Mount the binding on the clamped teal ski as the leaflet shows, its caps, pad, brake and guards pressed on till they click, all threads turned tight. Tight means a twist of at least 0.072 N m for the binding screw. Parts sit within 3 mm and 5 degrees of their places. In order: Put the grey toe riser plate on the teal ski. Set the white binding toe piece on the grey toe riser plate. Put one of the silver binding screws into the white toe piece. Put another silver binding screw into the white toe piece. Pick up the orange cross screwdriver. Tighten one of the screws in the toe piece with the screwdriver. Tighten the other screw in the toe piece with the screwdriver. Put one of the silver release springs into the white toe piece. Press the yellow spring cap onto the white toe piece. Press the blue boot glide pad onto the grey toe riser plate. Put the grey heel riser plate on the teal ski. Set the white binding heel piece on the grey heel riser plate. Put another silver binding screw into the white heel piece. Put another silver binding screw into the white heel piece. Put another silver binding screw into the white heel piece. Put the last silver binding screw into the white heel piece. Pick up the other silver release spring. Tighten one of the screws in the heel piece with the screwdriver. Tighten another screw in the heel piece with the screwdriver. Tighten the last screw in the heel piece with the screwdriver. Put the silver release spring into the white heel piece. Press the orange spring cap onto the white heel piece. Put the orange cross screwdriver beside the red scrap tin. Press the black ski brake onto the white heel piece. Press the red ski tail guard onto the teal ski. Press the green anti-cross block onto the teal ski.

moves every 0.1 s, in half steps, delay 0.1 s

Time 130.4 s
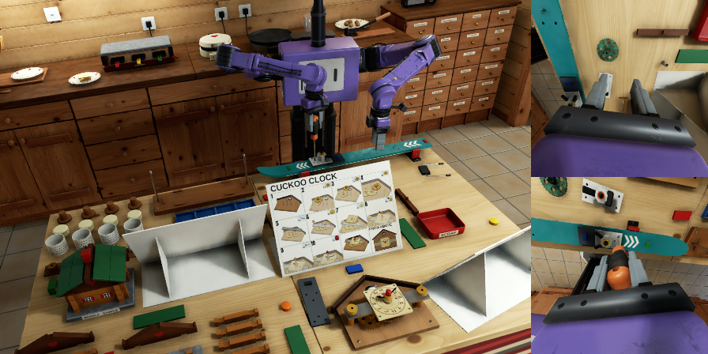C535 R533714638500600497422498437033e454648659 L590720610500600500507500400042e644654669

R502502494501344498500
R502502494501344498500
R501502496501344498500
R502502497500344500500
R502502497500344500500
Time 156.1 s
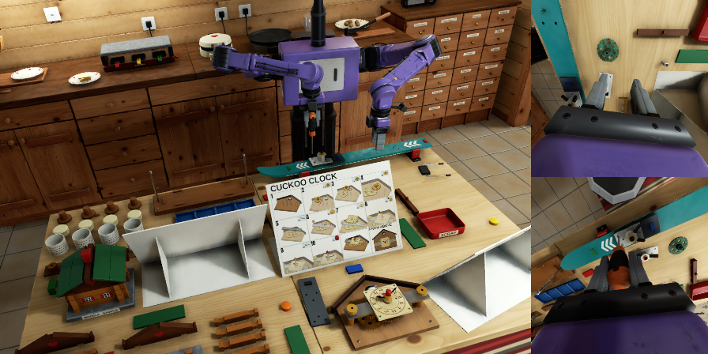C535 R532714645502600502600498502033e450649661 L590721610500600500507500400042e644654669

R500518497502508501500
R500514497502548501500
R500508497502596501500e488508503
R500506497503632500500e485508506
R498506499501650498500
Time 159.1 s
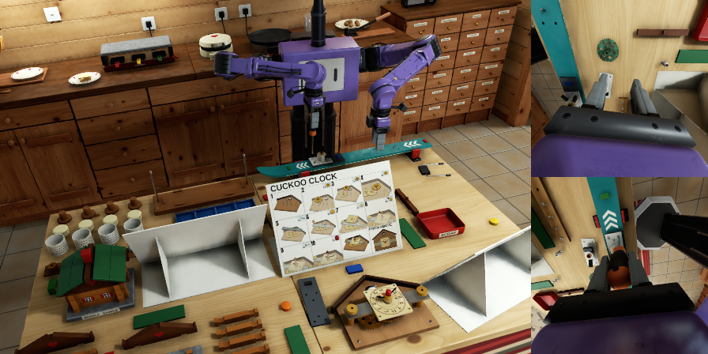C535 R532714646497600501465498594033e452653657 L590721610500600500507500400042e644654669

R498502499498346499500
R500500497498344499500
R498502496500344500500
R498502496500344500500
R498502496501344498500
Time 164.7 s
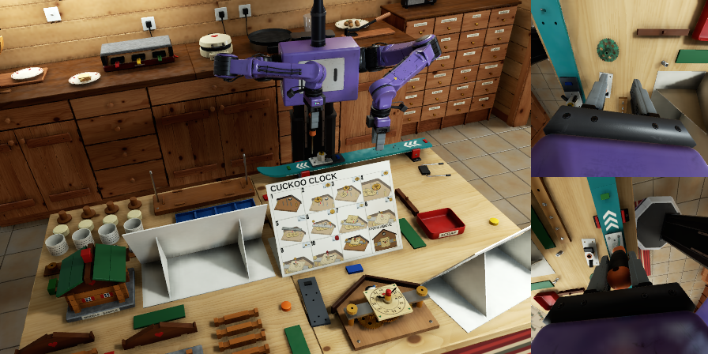C535 R532714646497600501465498594033e451655657 L590721610500600500507500400042e644654669

R500502497500344500500
R498502496500344500500
R500502497500344500500
R500502497500344500500
R500500497500344500500
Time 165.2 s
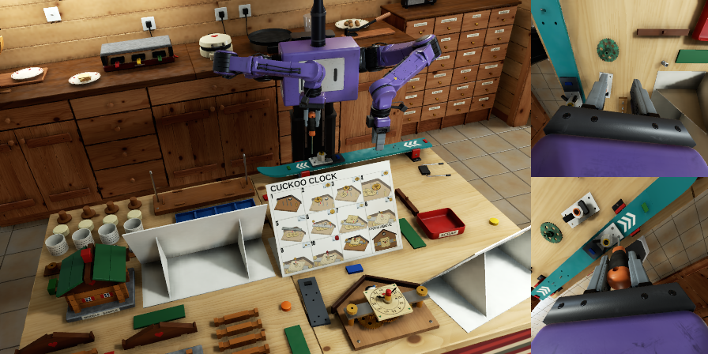C535 R532714646498600498401498510033e451652658 L590721610500600500507500400042e644654669

R498502496501344498500
R498502496501344498500
R499502494501344498500
R501500496500344500500
R501502496500344500500
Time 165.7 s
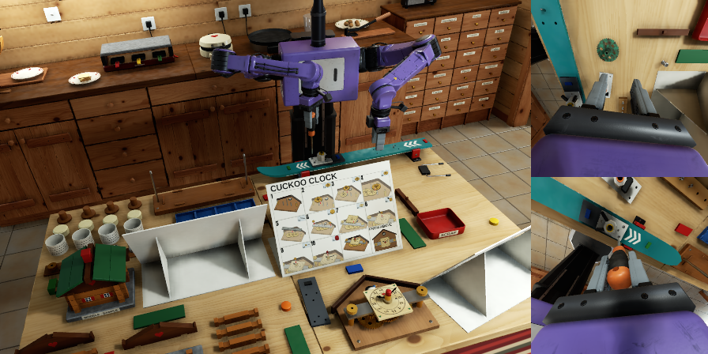C535 R531714645501600498447499415033e449651660 L590721610500600500507500400042e644654669

R502502494500344500500e494500505
R502502494501344498500
R502502494501344498500
R502502497501344498500
R502502497500344500500
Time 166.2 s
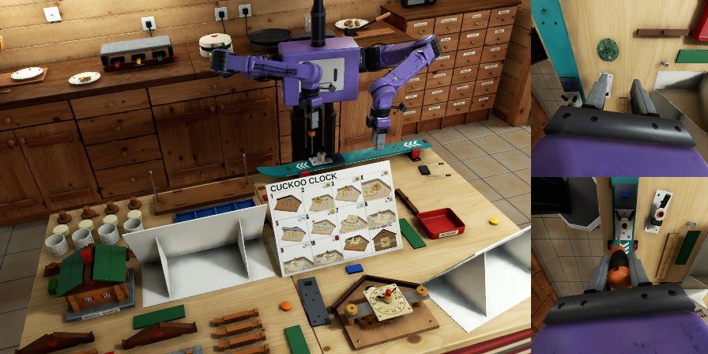C535 R531714645503600500553499415033e449651660 L590721610500600500507500400042e644654669

R504502498500342500500
R504502498500352500500
R502502497500392500500
hold
hold
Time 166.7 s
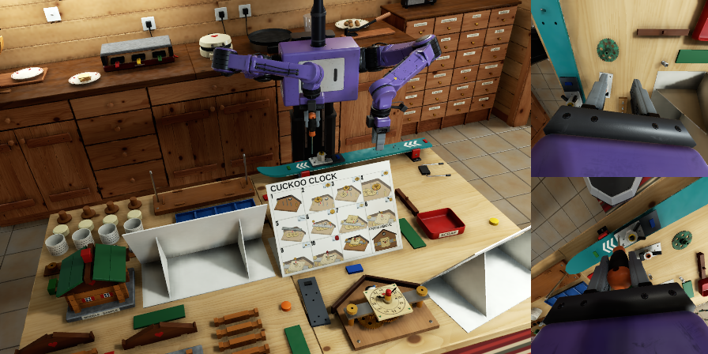C535 R532714645501600502600499497033e450650660 L590721610500600500507500400042e644654669

hold
R501502498500498500500
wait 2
R502504497
R502508497
R502514497
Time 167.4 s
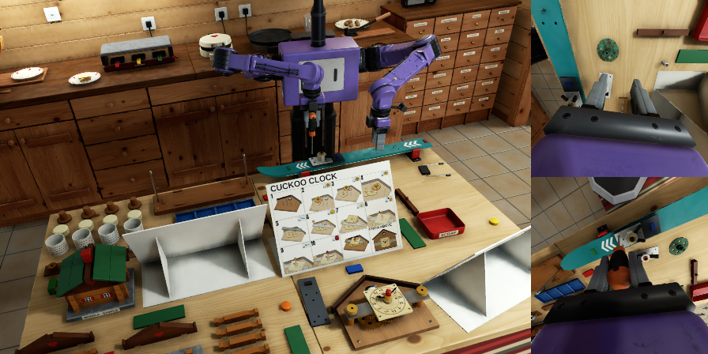C535 R532714645501600502600499503033e451650660 L590721610500600500507500400042e644654669

R501518498501508498500
R500514497501548498500
R497508498501598498500
R498508499501634498500
R498506499501650498500
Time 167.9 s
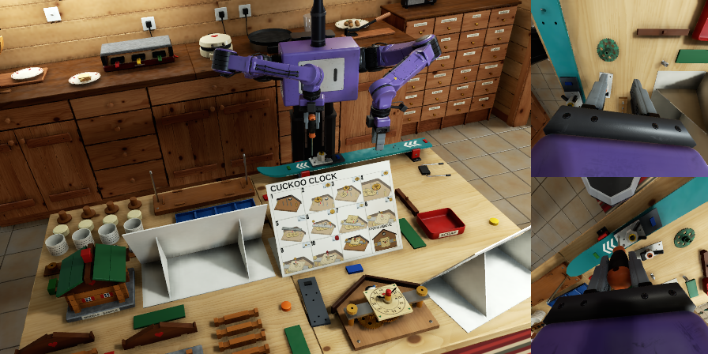C535 R532716645502600502598499480033e450651660 L590721610500600500507500400042e644654669

R500506497503654500500
R501506498503656500500
R500506500501656498500
R500506500500658500500e490506503
R500506500501658498500
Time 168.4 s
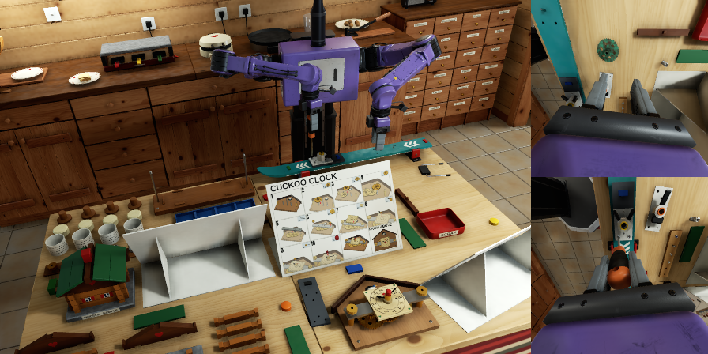C535 R531716645503600499528498404033e449652660 L590721610500600500507500400042e644654669

R501506498501658498500
R503504500501656498500
R503504500500656500500
R503504500500656500500
R504504498501658498500
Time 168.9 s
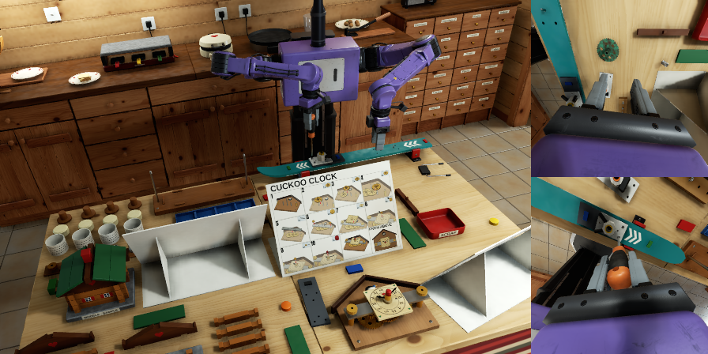C535 R531716646500600497419498442033e450653659 L590721610500600500507500400042e644654669

R504504498501658498500
R504504498501656498500
R504504498500656500500
R505504496502656501500
R504504495503658500500
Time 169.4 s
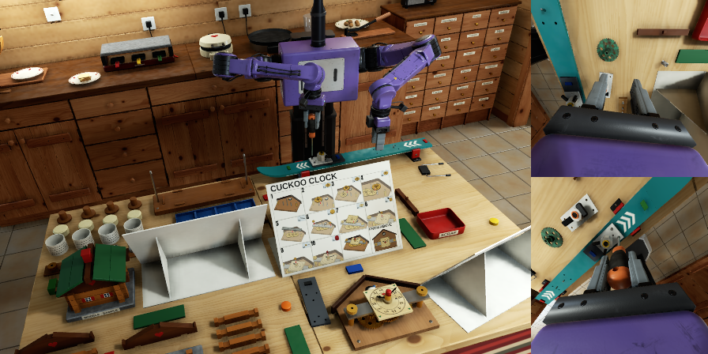C535 R532716646498600498407499538033e451654658 L590721610500600500507500400042e644654669

R504504495503656500500
R502502497501656498500e492518497
R502498497500648500500
R502492497501606498500
R502486497501550498500
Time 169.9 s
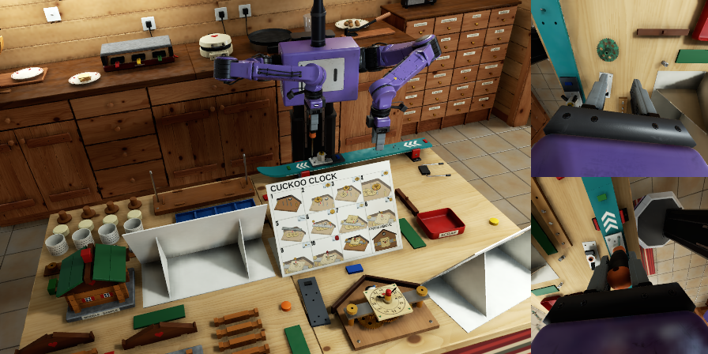C535 R532716645498600501493499600033e451657656 L590721610500600500507500400042e644654669

R501490498501472498500
R501494498500408500500
R500500500500368500500
R498502499500350500500
R498502499500346500500
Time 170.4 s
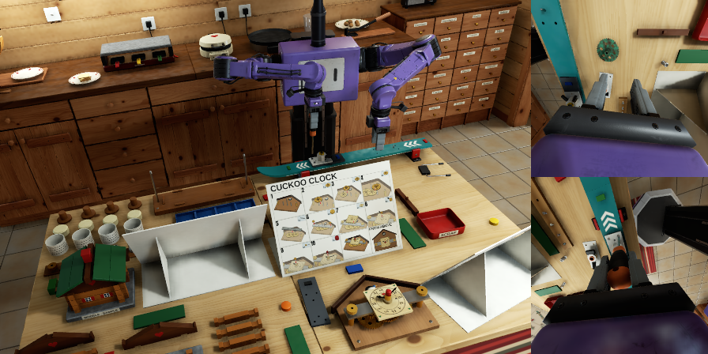C535 R532714646498600501465498594033e451656657 L590721610500600500507500400042e644654669

R498502499498344499500
R500502497498344499500
R500502497498344499500
R498502496500344500500
R498500496500344500500
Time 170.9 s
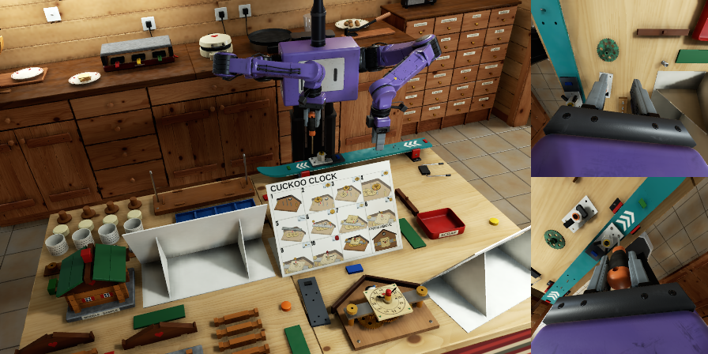C535 R532714646499600498402499521033e450653658 L590721610500600500507500400042e644654669

R498502496500344500500
R501502496498344499500
R501502496498344499500
R501502496500344500500
R501502496500344500500
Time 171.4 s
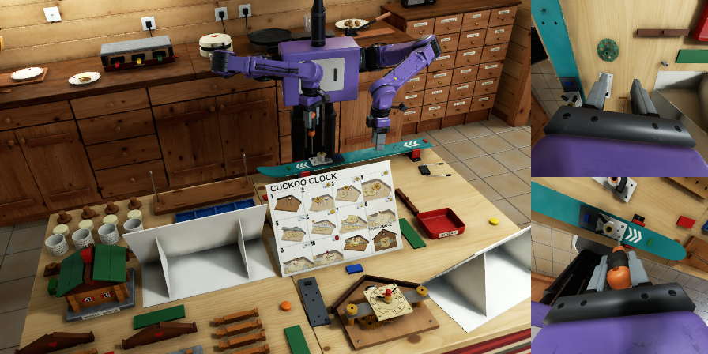C535 R531714645501600497438499421033e449652660 L590721610500600500507500400042e644654669

R501502496501344498500
R502500494501344498500
R502500494500344500500e496498505
R504502495500344500500
R504502495500344500500
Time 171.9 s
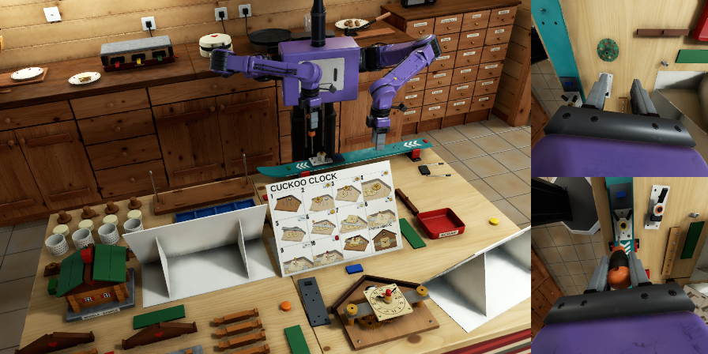C535 R531714645503600500544499410033e449651660 L590721610500600500507500400042e644654669

R502502497500344500500
R502502497500352500500
R501502498500392500500
hold
hold
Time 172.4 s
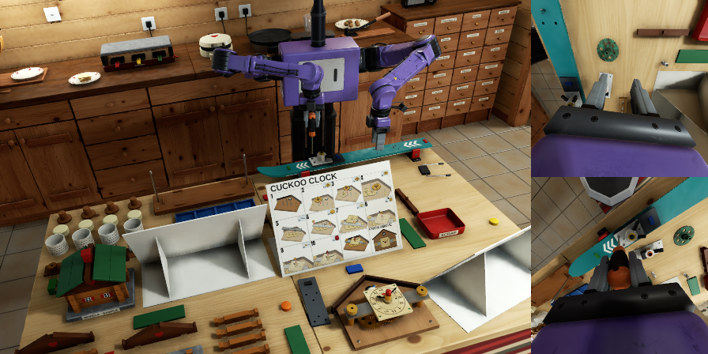C535 R532714645502600502600499492033e450651660 L590721610500600500507500400042e644654669

hold
R502502497501498498500
hold
hold
hold
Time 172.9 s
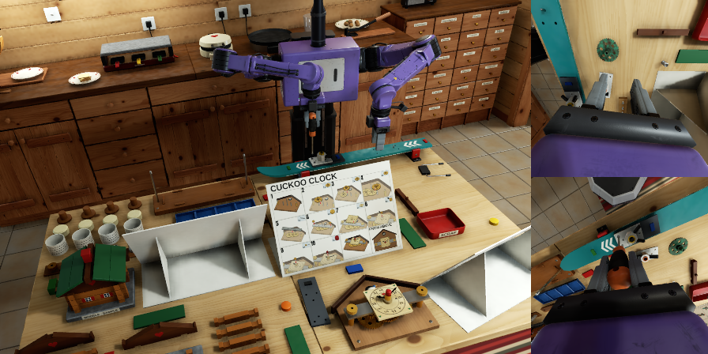C535 R532714645502600503600498503033e450651660 L590721610500600500507500400042e644654669

R500504497
R498510496
R498514496
R500518497500508500500
R500514497500548500500
R501510498499594502500
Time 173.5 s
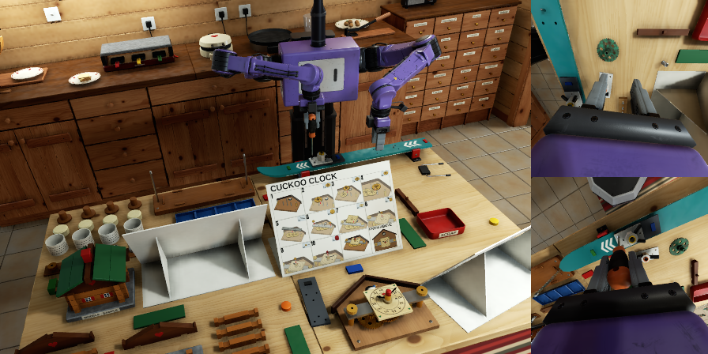C535 R532716645502600503600498502033e450652660 L590721610500600500507500400042e644654669

R501506498500630500500
R500506497500646500500
R500506497501652498500
R500506497501654498500
R498506499500654500500
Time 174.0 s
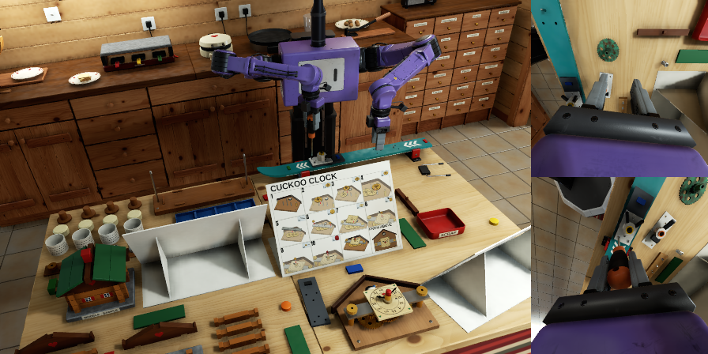C535 R531716645503600500568498427033e449652660 L590721610500600500507500400042e644654669

R500506500500654500500e490506503
R501506498500654500500
R501506498500654500500
R501506498501654498500
R501502496500460500500
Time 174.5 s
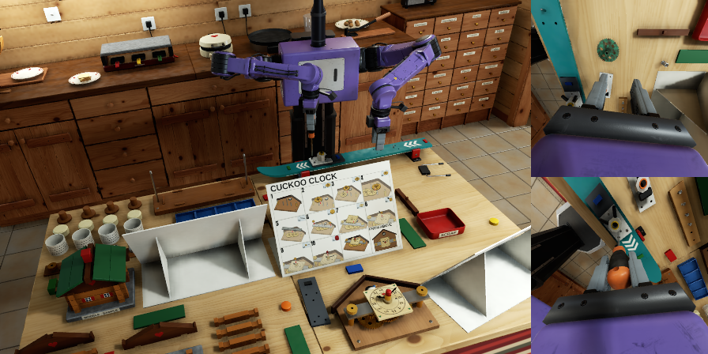C535 R531716645501600498467498406033e449653659 L590721610500600500507500400042e644655669

hold
hold
hold
R500502497
hold
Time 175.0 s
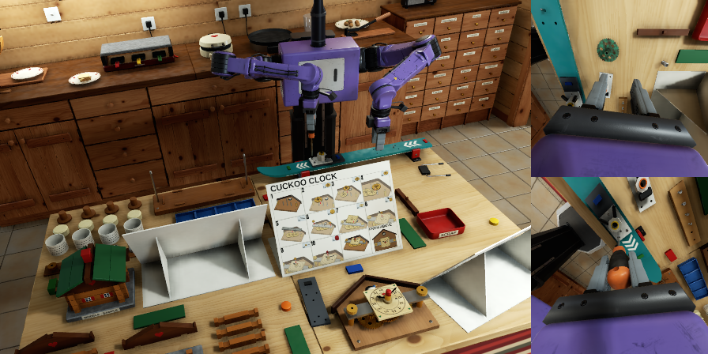C535 R531716645502600498479498402033e449653659 L590721610500600500507500400042e644655669

hold
hold
R500506497500522500500
R500508497500542500500
R500508497500542500500
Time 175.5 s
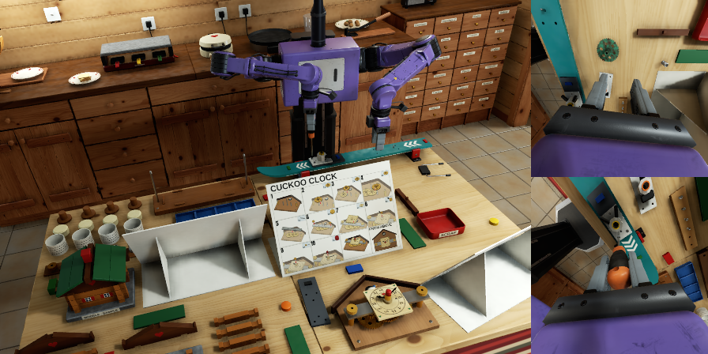C535 R531716645502600498478498402033e448653660 L590721610500600500507500400042e644654669

hold
hold
hold
hold
R501504496500494500500
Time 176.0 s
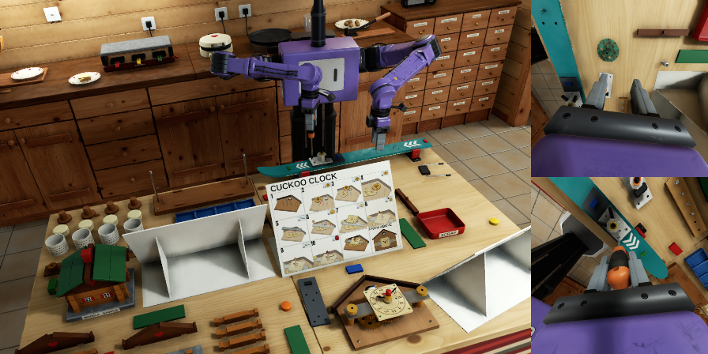C535 R531716645502600498464498407033e448653659 L590721610500600500507500400042e644654669

R501498496499488502500
R501488496499488502500
R501474496 L504504498
R500454497502498501500 L526502515
R500438500503500502500 L552502534
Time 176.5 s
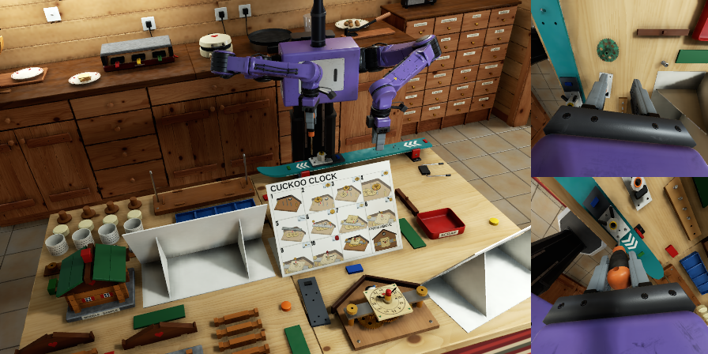C535 R531714645501600497470498405033e449652660 L590721610500600501507501400042e644655669

R502432501505500504500 L577502551
R503436502505500504500 L591502562e593502586
R502456501 L599504565e594512594
R501478498 L599502565e591518602
L587502558e578520596
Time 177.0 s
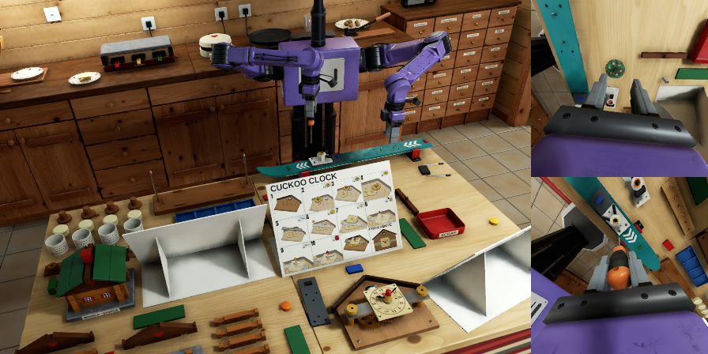C535 R531702646500600500470500405033e450647662 L607720622500600500508500400042e658655681

L571502549e562522584
L546504532
hold
hold
hold
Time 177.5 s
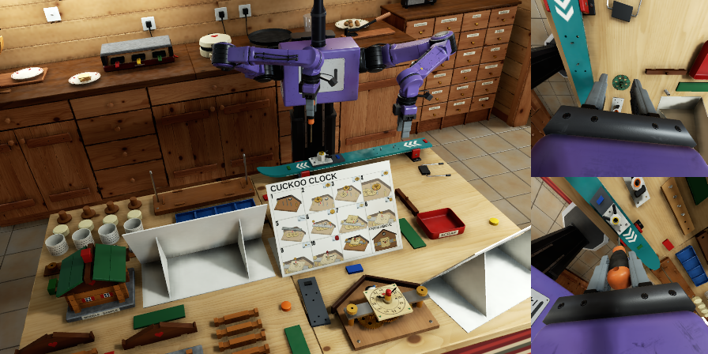C535 R531701646500600500470500405033e450647663 L618721630500600500507500400042e668659694

hold
hold
B503500501
B512500502
B525500505
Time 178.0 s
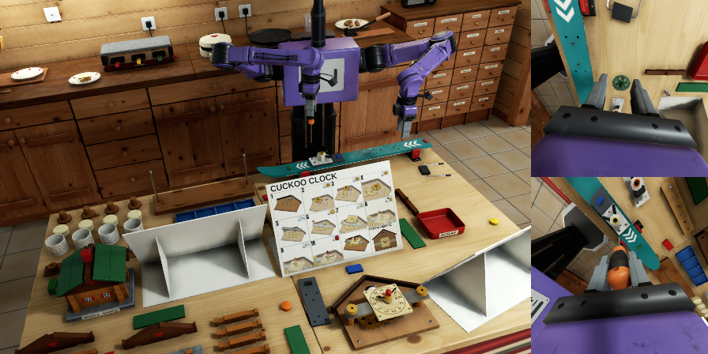C535 R531701645500600500470500405033e450647662 L618720630500600500508500400042e668659693

B537500508
R501506486503500500500 B548500510
B557501513
B562501514
B563501511
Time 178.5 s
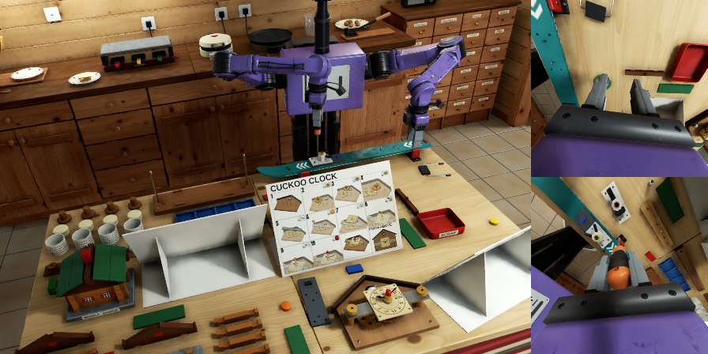C535 R537701617500600500474500404033e456647630 L625720605500600500512500401042e673659670

B563501510
L500502497 B559501511
B554500508
B545500507
B534500507
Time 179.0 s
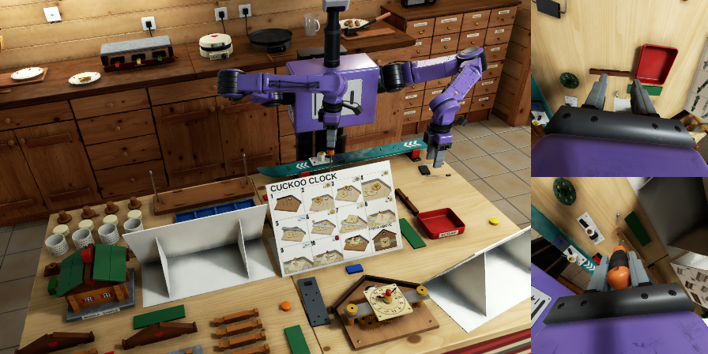C535 R545702586500600502477501403033e461647603 L633722577500600502515502401042e678659650

B520500505
hold
B494500491
B480500476
L497498508 B467501459
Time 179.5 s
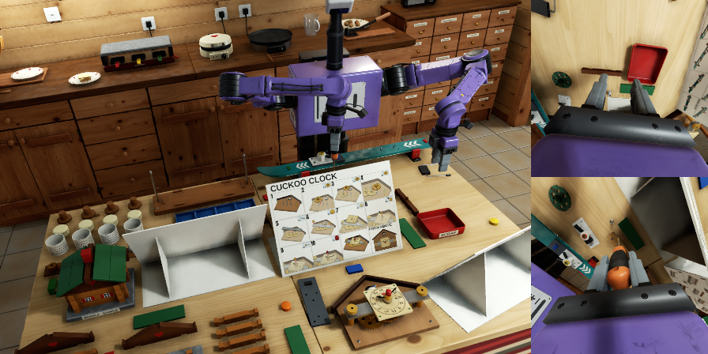C535 R545701582500600501477501403033e463646593 L634721572500600501515501401042e680659643

L494496508 B456502445
R494498508 B449503436
L496500502 B446503433
B447503434
B451503440
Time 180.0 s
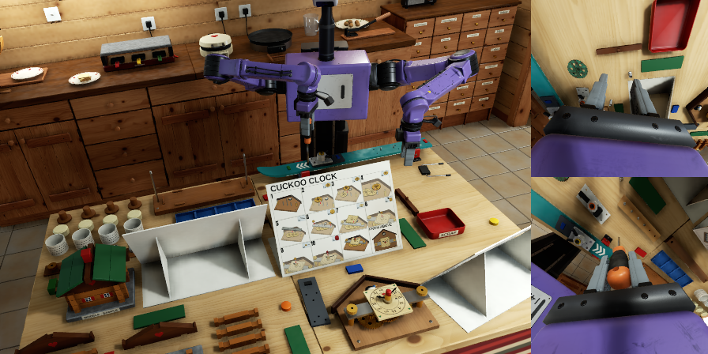C535 R523701612500600500456500410033e446646637 L607720583500600501492501400042e669659641

B459502450
B470501465
L503506490 B484501480
R499508474
L500516470
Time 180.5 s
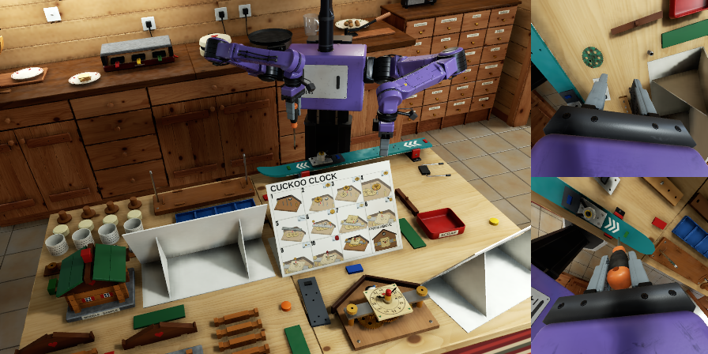C535 R514700637500600499443499418033e440647674 L592719596500600499478499402042e659659640

R500508480
hold
hold
hold
hold
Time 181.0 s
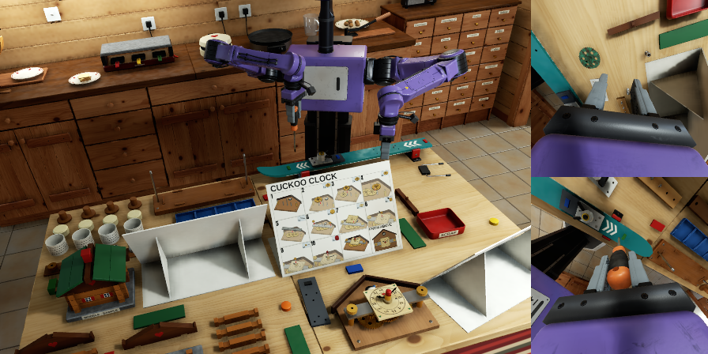C535 R514701634500600500444500417033e441647673 L593720594500600500479500402042e659659639

hold
hold
hold
hold
hold
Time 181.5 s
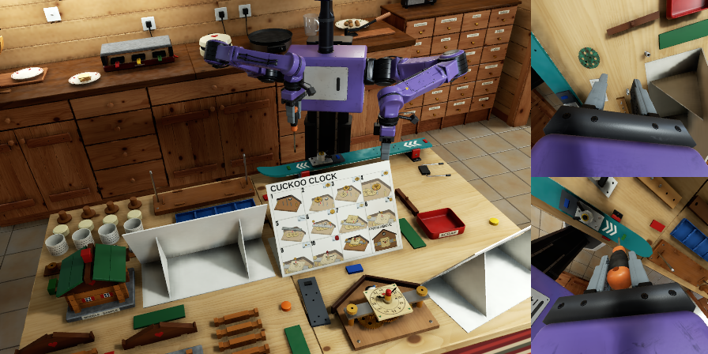C535 R514701633500600500444500417033e441647673 L593720593500600500479500402042e659659640

hold
L498530479502482511484
R500502497 L497554465502464521500
L497580448503446532500
L498594436501438538500
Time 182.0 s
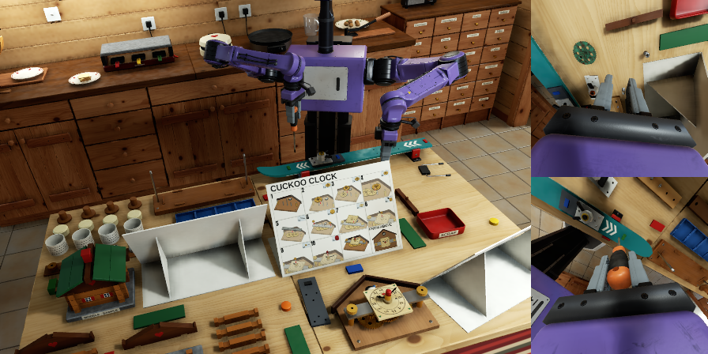C535 R513701633500600500444500417033e441647673 L592725590493600501490500400026e659661639

L499602429497432540500
L498602426491430541500
L498600426487430540500
L500598427484432538500e530550523
L503588437483440532500
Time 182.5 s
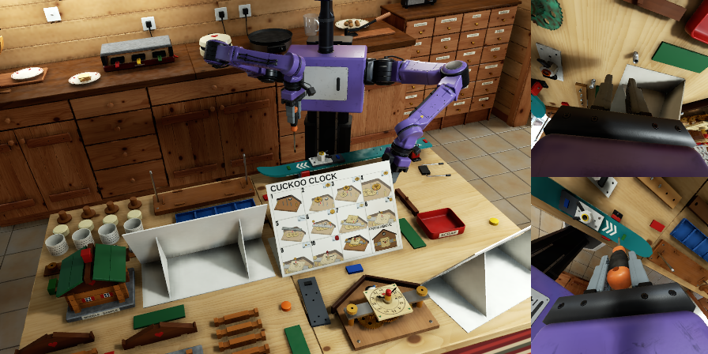C535 R513701633500600500444500417033e441647673 L592745576468594487537500407026e663670640

L503574450485452526500
L503550467490470517500
hold
hold
hold
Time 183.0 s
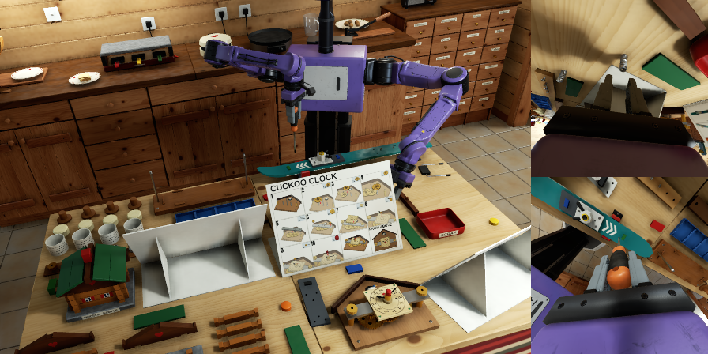C535 R514701633500600500444500417033e441647673 L592756569460587471560501420026e664676640

hold
hold
hold
L502506497
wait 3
L505518496500498500500
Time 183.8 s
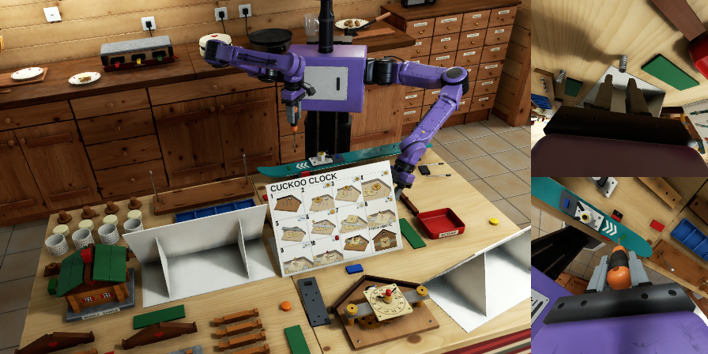C535 R513701633500600500444500417033e441647673 L592757569460587470560500420026e664677640

L508530496
L507536498
L504532498
L502522497
hold
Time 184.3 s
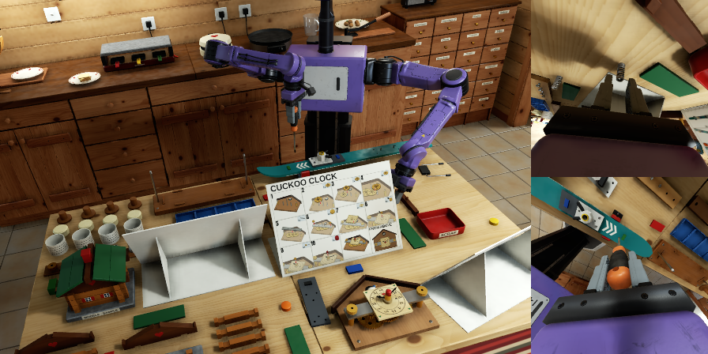C535 R514701633500600500444500417033e441647673 L593761569460587470561500421026e664678639

hold
hold
L501504496500500500474
hold
hold
L500504497
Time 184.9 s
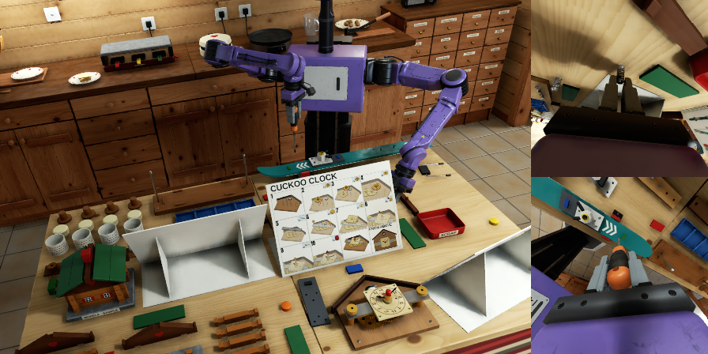C535 R513701633500600500444500417033e441647673 L593762569460587470561500421012e663678639

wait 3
L501470496
L498434499500504500500
L486406515500516500500
L469400537500534500500
L449418564501552498500
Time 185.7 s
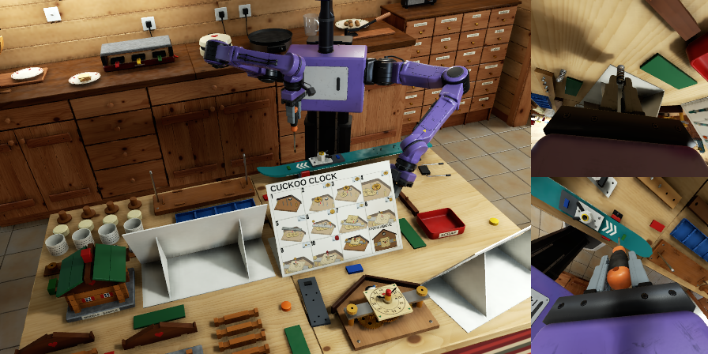C535 R514701633500600500444500417033e441647673 L592751570459586471557500418012e666675643

L432442587501564498500e521496528
L421464601502570501500e514500518
L417480610502572501500e505504506
L416484614502572501500
L418490616502574501500
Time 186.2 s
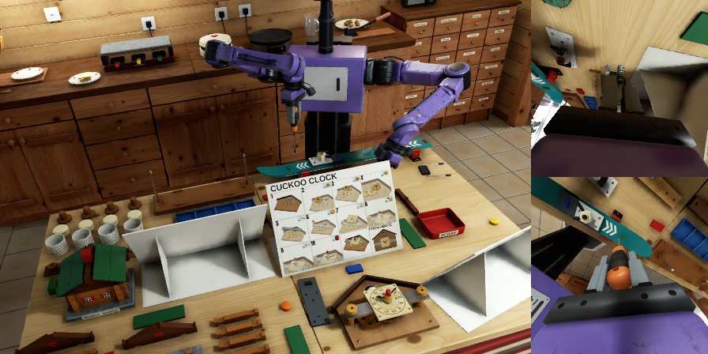C535 R513701633500600500444500417033e441647673 L580740586451587489521500402012e667674644

L419490614500574500500
L420490615502572501500
L420490615503572500500
L422490614503572500500
L423490612500572500500e445484456
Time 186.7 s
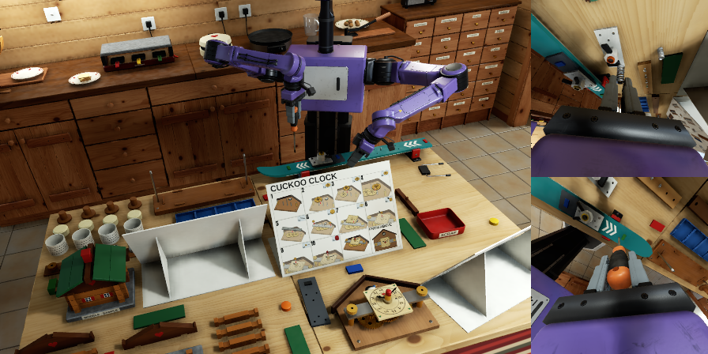C535 R513701633500600500444500417033e441647673 L563738611453587515470500405012e661671637

L424490610502572501500e439486454
L426490612502570501500e426486452
L428492609502568501500e416486452
L436498595502560501500e414488458
L448506576500550500500e425494466
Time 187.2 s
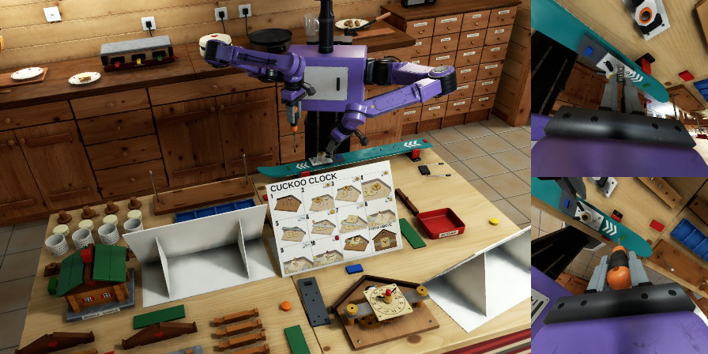C535 R514701633500600500444500417033e441647673 L547735634466587536427500432012e645669626

L468508546502532501500
L484506521
L495504506
hold
hold
